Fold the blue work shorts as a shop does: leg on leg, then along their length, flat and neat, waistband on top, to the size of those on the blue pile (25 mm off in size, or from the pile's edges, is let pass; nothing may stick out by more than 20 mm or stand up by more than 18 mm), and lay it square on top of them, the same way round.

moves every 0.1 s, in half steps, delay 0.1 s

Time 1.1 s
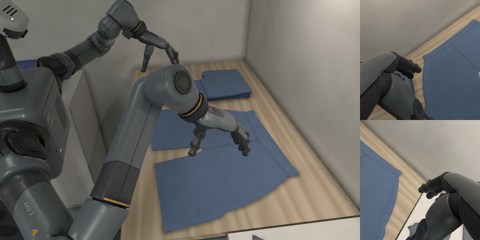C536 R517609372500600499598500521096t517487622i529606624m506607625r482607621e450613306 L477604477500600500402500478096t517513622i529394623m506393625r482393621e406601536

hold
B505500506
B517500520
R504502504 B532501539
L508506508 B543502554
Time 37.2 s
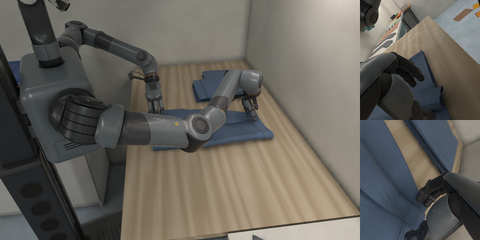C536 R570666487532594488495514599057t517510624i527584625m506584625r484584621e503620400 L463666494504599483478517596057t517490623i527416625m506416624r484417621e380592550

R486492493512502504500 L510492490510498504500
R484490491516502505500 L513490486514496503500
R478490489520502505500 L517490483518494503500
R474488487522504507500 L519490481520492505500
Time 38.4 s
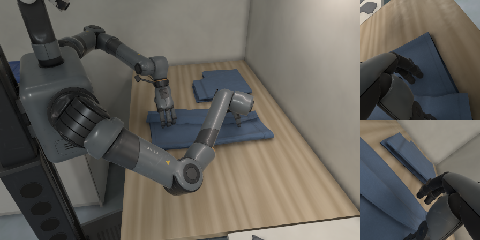C536 R553665484519594528502471596073t517502624i528591625m506591625r483592621e494639376 L474667487492598521466478592073t517498623i528409625m506408624r483409621e400598550

R497504526 L505504526
R501502530 L501502532502500500500
R503498530500500500500 L501500534
R501498530 L501498532
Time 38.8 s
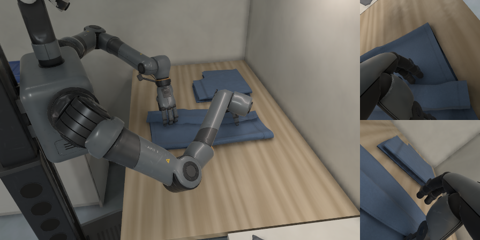C536 R553666489518594530502469595073t517502624i528591625m506591625r483592621e494639380 L474668493491597523466476591073t517498623i528409625m506408624r483409621e399598550

R501500530 L501498532
R501500530 L501500534
R501500530 L501500534
R503500532 L503500534
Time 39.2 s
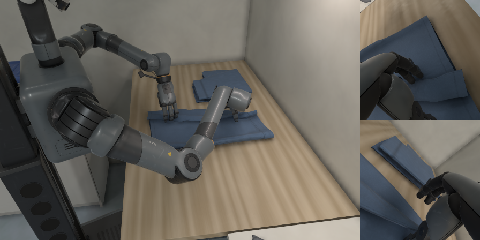C536 R553666496518594530502469595073t517502624i528591625m506591625r483592621e495637386 L475668500491597523466476591073t517498623i528409625m506408624r483409621e396596551

R503500532 L503500534
R501498532 L501500534
R501500532 L501500534
R501500532 L503500534
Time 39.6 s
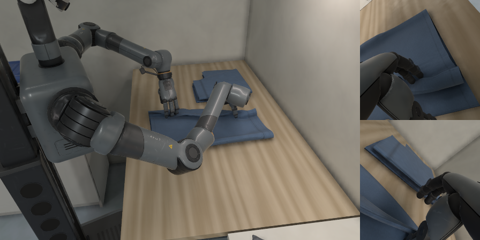C536 R554666503518594530502469595073t517502624i528591625m506591625r483592621e496635393 L475668508491597523466476591073t517498623i528409625m506408624r483409621e394594551

R501500532 L503500532r500500499
R503498532 L501498532
R503498530 L501498534
R501500530 L501500534
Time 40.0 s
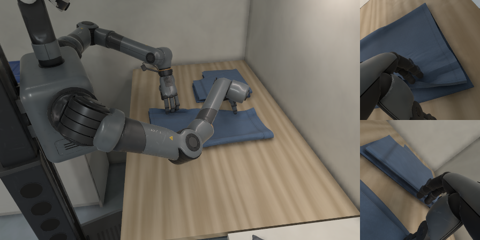C536 R555666510518594530502469595073t517502624i528591625m506591625r483592621e496632400 L476667515491597523466476591073t517498623i528409625m506408624r483409621e392593551

R501500532 L503500532
R501498532 L503498532
R501498528 L501498530
R503498522 L501500524
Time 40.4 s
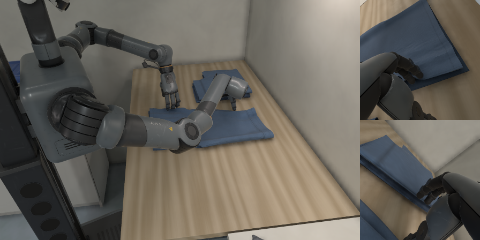C536 R555666517518594530502469595073t517502624i528591625m506591625r483592621e496628408 L477667522491597523466476591073t517498623i528409625m506408624r483409620e391593551

R501498516 L501500516
R500500512 L500500512
hold
hold
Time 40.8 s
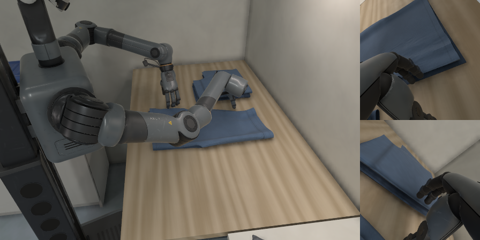C536 R555666521518594530502469595073t517502624i528591625m506591625r483592621e495625412 L477667526491597523466475591073t517498623i528409625m506408624r483409620e391593551

hold
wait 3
R502500498
L500498498
hold
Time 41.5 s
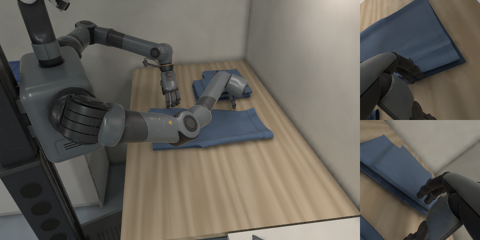C536 R555666521518594530502469595073t517502624i528591625m506591625r483592621e495625413 L477667526491597523466475591073t517498623i528409625m506408624r483409620e391593551

hold
L500500500
R500494500t500504500i500495500m500495500r500496500 L502496500498498498500t500494500i500505500m500505500r501506501
R500488498498500500500r501491500 L502488502498494498500
R500478496496502502500t500504500i500495500m500495500r500496500 L506476504496488498500t500495500i500505500m500505500r501505500
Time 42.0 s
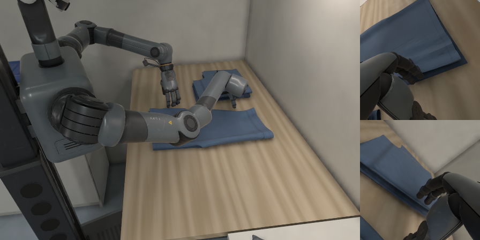C536 R556665520518594530502469595068t517504624i527588625m506588625r484589621e495625412 L477667526492597522465477591067t517495623i527411625m506411624r484412621e391592551

R498466494494502504500t500504500i500495500m500495500r500496500 L512466506496482498500t500495500i500505500m500505500r500504500
R496458488492502504500t500504500r500497500e506494498 L522458507494478496500i500502500m500501500r500504500e498480500
R495454484492504504500t500504500e513492484 L532454511492474496500t501488500i500506500m500503500r500502500
R495458484492506506500t500502500i500498500 L534458511494472496500t500498500i500502500m500501500
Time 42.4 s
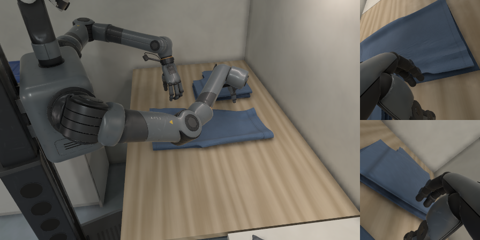C536 R555657518516596525505474596058t517509624i527583625m506583625r484583621e496623412 L481659527491598517451481585057t517489623i527416625m506415624r484417621e390589551

R495468486492508506500t500507500i500495500m500497500 L530470509496472496500t500492500i500506500m500504500
R496476490492508508500t500501500i500499500m500499500 L526476509496470496500t500505500i500499500m500501500
R494480490492508508500i500502500m500501500 L528478511498470496500
R494478488494510508500 L534480513498470496500
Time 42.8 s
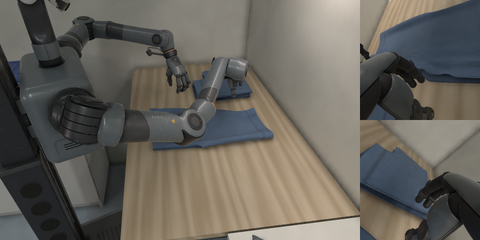C536 R554651515512598518512480597052t517512624i527580625m506581625r484583621e499621409 L487652529490599511433485573050t517485624i527420625m506418624r484418621e391588551

R493478484494510508500 L540482511498470496500
R493478484494508508500 L542482510498470496500
R493478484492508508500 L544480512498470496500
R492478486492508508500 L544480512498472496500
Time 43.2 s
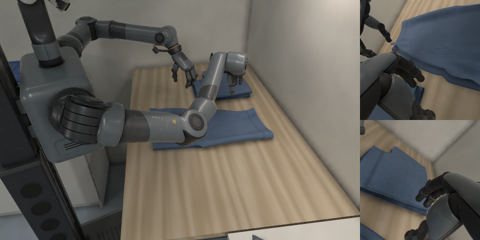C536 R552646512507599513520486597055t517511624i527583625m506583625r484583621e500620408 L497648532490599507417488555054t517489624i527418625m506418624r484418621e394588551

R492480488494508506500 L538484513498476496500
R496486488496506504500e502500498 L530488509498480496500e516496499
R498490490498504504500e504496494 L524492507500486498500
R496494494498502502500e504496496 L516494503500492498500
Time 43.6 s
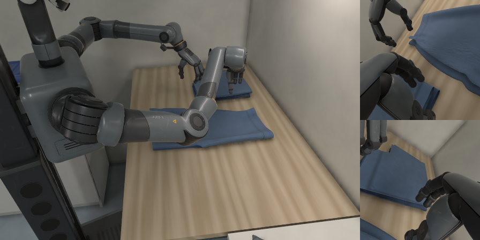C536 R550642509503600509526490596055t517511624i527583625m506583625r484583621e501619407 L505645534491600504409491540055t517489624i527418625m506418624r484418621e398589551

R498496498
hold
hold
hold
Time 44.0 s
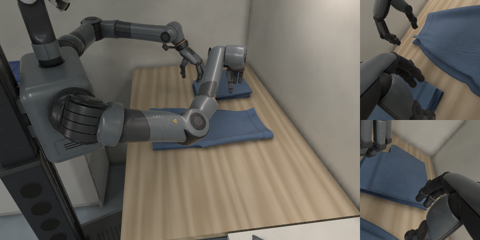C536 R550642509503600508526491596055t517511624i527583625m506583625r484583621e501619406 L506644534492600503408491538055t517489624i527418625m506418624r484418621e399589551

hold
B500500498
B500500488
B500500471
R502500496 L502500496 B500500456
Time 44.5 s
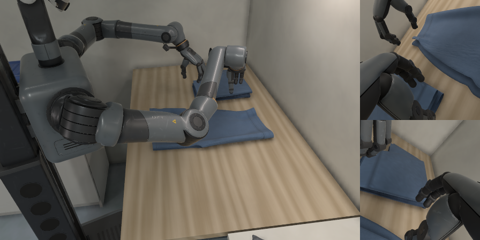C536 R552641506503600508528491596055t517511624i527583625m506583625r484583621e501619405 L508644533492600503409492540055t517489624i527418625m506418624r484418621e401589551

R504502492 B500500453
B500500464
R498498502 B501500484
R494496508500500500500 L496500506
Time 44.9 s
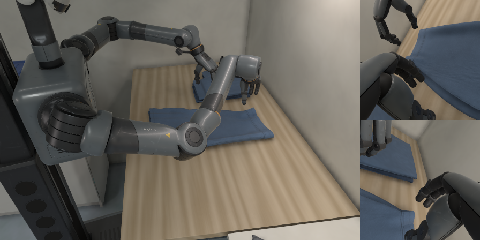C536 R562642484504600508540491591055t517511624i527583625m506583625r484583621e498619392 L522644516492600505415491551055t517489624i527418625m506418624r484418621e418589549

L496500508
hold
hold
R502500496
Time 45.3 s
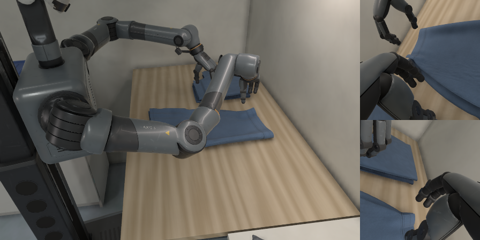C536 R561642487504600508539491592055t517511624i527583625m506583625r484583621e499619392 L521644519493600504414492550055t517489624i527418625m506418624r484418621e417589549

hold
hold
R502500496500502500500 L510502496500498500500
R506502488498506500500 L524502487500496500500
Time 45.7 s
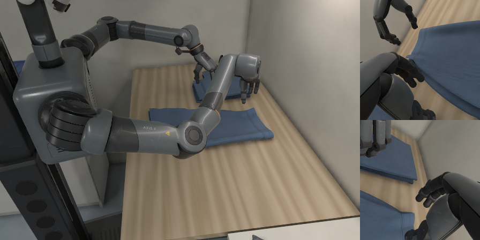C536 R561642486504600508539491591055t517511624i527583625m506583625r484583621e499619392 L521644518493600504414492550055t517489624i527418625m506418624r484418621e418589549

R511506482498510502500 L537504479500494500500
R515506477498512502500 L547506474500492500500
R517508471496514502500 L559508468500490500500
R519510467494518504500 L567510464500488500500
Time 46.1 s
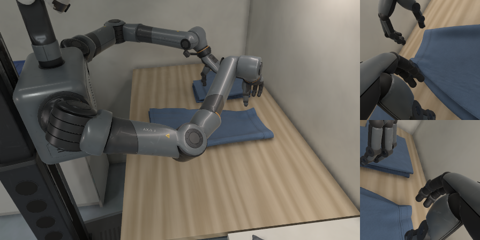C536 R564643482503600506547493588055t517511624i527583625m506583625r484583621e499620390 L530646513492600504412491546055t517489624i527418625m506418624r484418621e425591547

R521514465494520504500 L571512461502488498500
R521514469494520504500 L571514463502486498500
R519516471494522504500 L569516466500484500500
R519518471494524504500 L569516466500484498500
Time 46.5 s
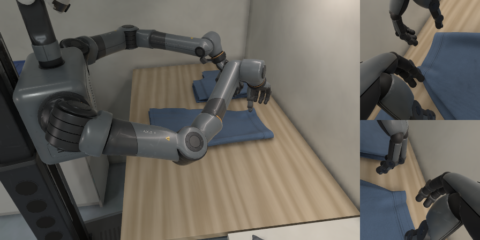C536 R568646475500600501560499580055t517511624i527583625m506583625r484583621e499621388 L546649505491600503407491536055t517489624i527418625m506418624r484418621e440596539

R519522473494526504500 L565520468500484498500
R519526477494526504500 L563522470500486498500
R519536479494526504500 L561530472502488498500e552508444
R519542479494524504500 L561534472502488498500
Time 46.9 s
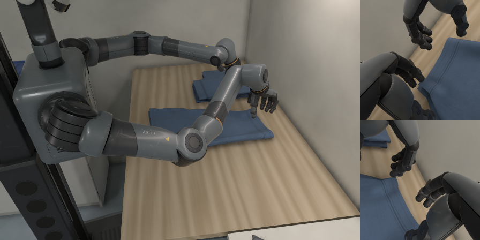C536 R572651469497600498575504567055t517511624i527583625m506583625r484583621e498621388 L560653498491600502404491526055t517489624i527418625m506418624r484418621e453599528

R515542483496522504500 L551534476500490498500
R512540492498520502500 L535532483500490498500
R508532496498516502500 L520524493
R504520500498510502500 L510516500500496500500
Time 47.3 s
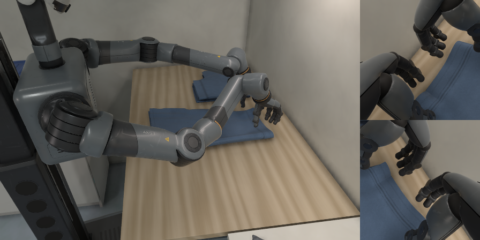C536 R576661466493600496584508553055t517511624i527583625m506583625r484583621e497623390 L570661493491600502402491518055t517489624i527418625m506418624r484418621e462601516

R500510502 L504510500500496500500
hold
hold
hold
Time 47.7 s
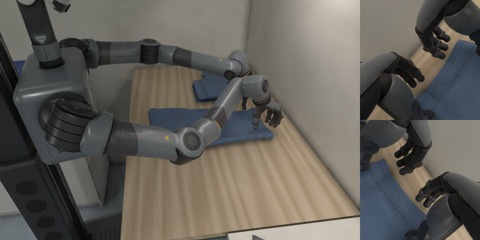C536 R576663466492600495586509551055t517511624i527583625m506583625r484583621e497623391 L571663493491600501402491517055t517489624i527418625m506418624r484418621e463602513

R500498498
R500500498500502500500
L500500502
hold
hold
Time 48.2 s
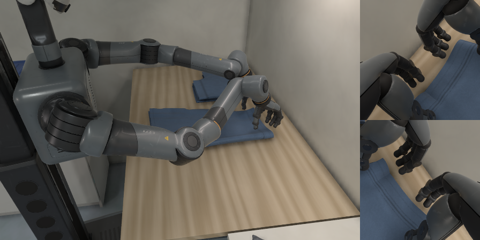C536 R576663465492600496586509550055t517511624i527583625m506583625r484583621e497624391 L571663493491600501402491517055t517489624i527418625m506418624r484418621e463602513

R500498500 L498498500
hold
R500500500 L500502500
R502508500 L500510500
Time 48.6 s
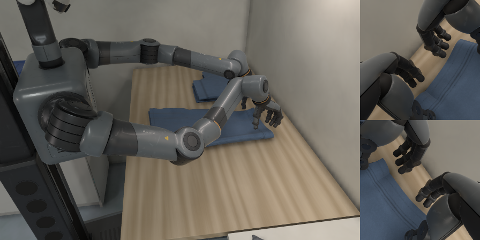C536 R576662465492600495586509550055t517511624i527583625m506583625r484583621e497623391 L571662493491600501402491517055t517489624i527418625m506418624r484418621e463602514

R504516502500500498500 L502518500500500498500
R504520504 L502522500
R504520504502500498500 L500522502500500498500
R504518504 L500522502
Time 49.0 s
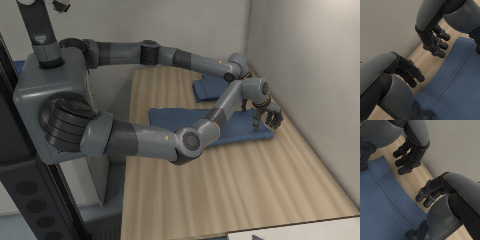C536 R577666466493600495586508550055t517511624i527583625m506583625r484583621e496624392 L571666493492600501402492517055t517489624i527418625m506418624r484418621e463604513

R504516504 L500520500
R502510502 L500512500
hold
R500500498 L500500500
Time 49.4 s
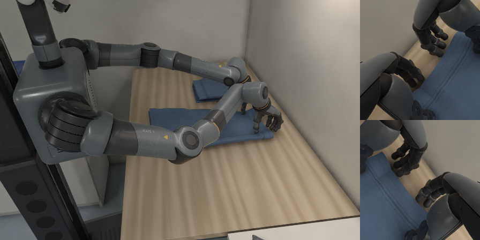C536 R578669467493600496586508550055t517511624i527583625m506583625r484583621e496624393 L571670494493600501402493517055t517489624i527418625m506418624r484418621e463606512

hold
hold
R500502500 L500502500
R500506500 L498506500
R500508500 L498508500
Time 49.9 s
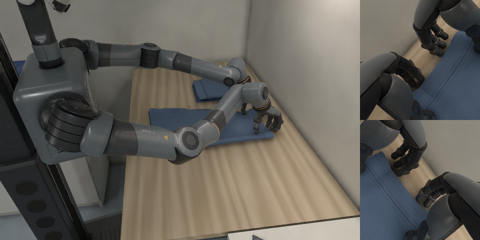C536 R578669466494600496586507550055t517511624i527583625m506583625r484583621e496624393 L571670494493600501402493517055t517489624i527418625m506418624r484418621e463606512

R500506500 L500506500
R498506500 L500506500
R498506500 L498506500
R500506500 L498506500
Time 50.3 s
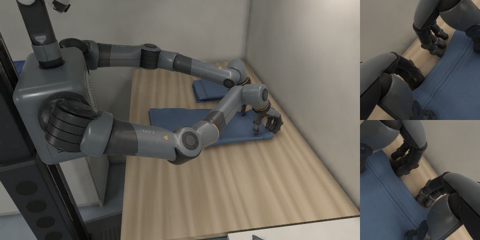C536 R577671466493600496586508550055t517511624i527583625m506583625r484583621e495625393 L571672494493600501402493517055t517489624i527418625m506418624r484418621e463607511

R500506500 L500506500
R498506498 L500506500
R500508498 L500508500500500500500
R500508500500500500500
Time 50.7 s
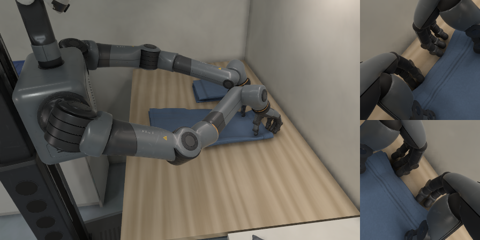C536 R577671466494600496586507550055t517511624i527583625m506583625r484583621e495625393 L571672494493600501402493517055t517489624i527418625m506418624r484418621e463608511

Li500499500
R502508498
hold
R500506500
R500506498t500503500i500497500m500497500r500497499 Lt500497500i500503500m500502500r500503500
R498508498500500500500t500505500i500495500m500495500r500495499 L498508500500500500500t500495500i500505500m500505500r500505500
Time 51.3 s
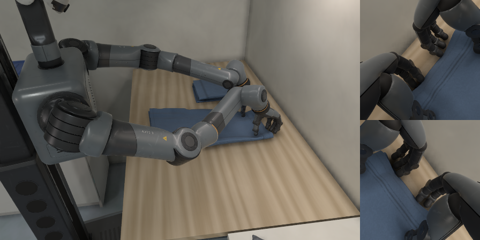C536 R577671466495600497586506550055t517511624i527582625m506583625r484582621e495625393 L571672494494600501402494517055t517489624i527418624m506418624r484418621e463608511

R496510496m500495500r500495500 L496508500t500495500
R496510496500500500500t500505500i500495500m500495500r500495500 L494508500500502500500t500495500i500505500m500505500r500505500
R494510498502500498500i500495500m500495500r500495500 L492510500500500498500t500496500i500505500m500505500r500505500
R494510498t500504500i500495500m500495500r500495500 L492510500500500498500t500496500m500505500r500505500
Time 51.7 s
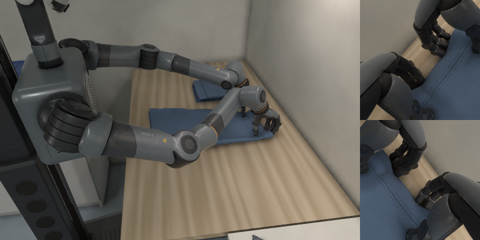C536 R577672466496600498586505550046t516515624i526578625m506576625r485576621e495627391 L570673493496600501402495517045t517485624i526422624m506424624r485424621e462608513

R494510498500500498500t501504500i500495500m500495500r500495500 L494510502t500496500i500505500m500505500r500505500
Rt501504500i500495500m500495500r500495500 L496510500500500500500t500496500m500505500r500505500
R496512500t501505500i499495500m500495500r500495500 L494510500t500496500i500505500m500505500r500505500
R496512500i499494500m500494500r500495500 L494512500t501496500i500505500m500505500r500505500
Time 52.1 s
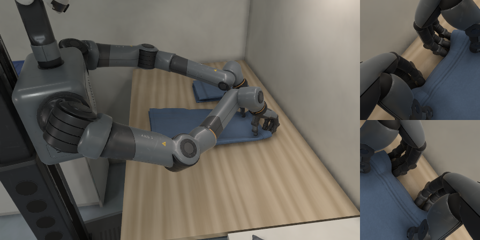C536 R575671466497600498586503550038t515518624i526573625m506571625r485569621e494628390 L569673493497600501402497517036t516481623i526426625m506429625r485430621e460609515

R496512498t502505500i499494500m500494500r500495500 L494512500t501495500i500505500m500505500r500505500
R496512498t502506500i499494500m500494500r500495500 Li500505500m500505500r500505500
R496512498i499493499m500494499r500495500 L496512500t501496500i500505500m500505500r500505500
R496512496t501506500i499492499m500494499r500495500 L494512500t501495500i499506500m500506500r500505500
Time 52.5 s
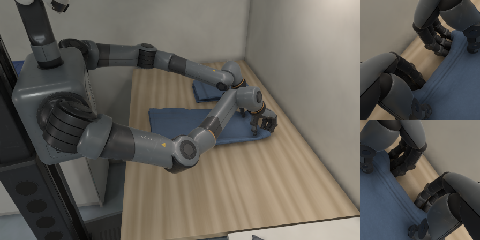C536 R574671466497600498586503551028t516521624i525568625m506564625r486563621e494629389 L568673493497600501402497517028t515477623i526431625m506435625r486436621e460609517

R496512496t501506500i499493500m500494500r500495500 L494512502t501495500i499506500m500506500r501506500
R496512496t501506500i499494500m500495500r500495500 L494512500t501495500i499506499m500506499r501506500
R496514496t501507500i499493500m500494500r500495500 L494512500t501495500i499507499m500506499r501506500
R498512496t501507500i499492499m500494499r500495500 L496512500t501495500i499506499m500506499r501506499
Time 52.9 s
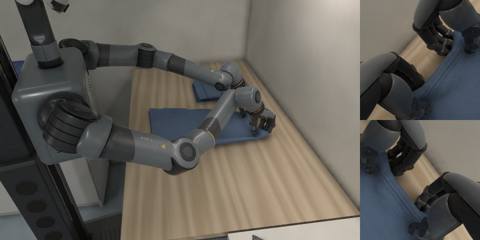C536 R573671466498600498586503551018t516525624i525562626m506558625r487557621e494630388 L567673493497600501402497517018t515473624i525437625m506441625r487443621e459609518

R498512496t501502500i499491499m500493499r500495500 L496514500t501495500i499505500m500506500r501506499
R498514496i499491499m500493499r501494500 L496514500t501494500i499505500m500505500r501506500
R496512496i499492499m500493499r501494500 L494512500t501499500i499506500m500506500r500505500
Rt501504499m500498499 Li499507499m500507499
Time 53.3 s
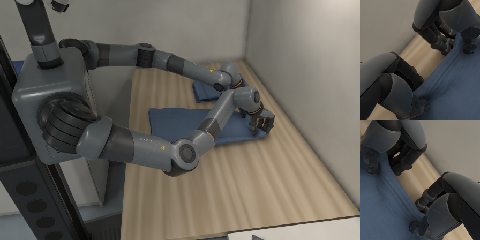C536 R572671466498600498586503551010t516527624i524555626m506553626r487551622e493631387 L566672492497600501402497517010t515470624i525441625m506446626r487450621e458609519

Rt502515496i499491496m500496497 Li499508499
R502514496t503526493i499486494m500493496 Li499508499
Rt504532489i499482492m500491495 Li499508499m500502499
Lt501491498m500504498
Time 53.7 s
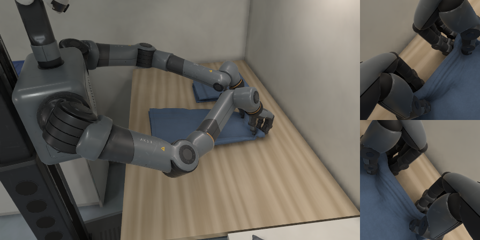C536 R572671466497600498586503551005t517530623i524552625m506552625r487548622e493631387 L566672492497600501402497517008t516472624i524446626m506449626r487452621e458609519

R502512498m500490495 L498512506t502480495i499511496m500507497
Lt503471490i499515493m500510495
Rt503529489i498482492 L500512506t504468488i499516492m500511494
Rm500489495
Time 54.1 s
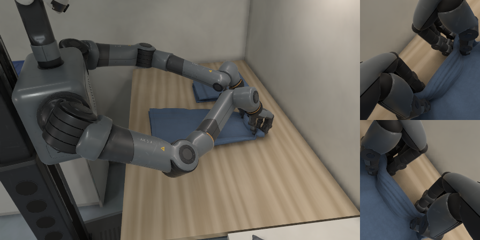C536 R572671466498600498586503550004t516531624i524552625m506552625r487548622e493631387 L565672492497600500402497517003t516471624i524450625m506451625r487452621e457609519

Li499516493m500510495
R504512496i498481492
R502504496 L498502504t504468488
R500494496500502502500t504530489 L498492504500498500500
R494478496t504531488m500489495 L494476502
